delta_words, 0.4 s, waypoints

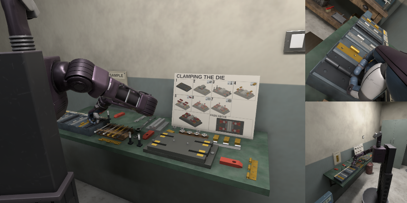R -358 428 1008, -12 99 -7, -86 -7 51, 0, tips 15 29 91, 16 46 91, 6 38 53, -8 36 47, -18 35 43. Base. Camera 469, -1 29 96, 100 5 0

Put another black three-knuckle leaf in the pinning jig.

R down 1 open 10t500492501i499508500m500500502r500500502l500499501 B500500500
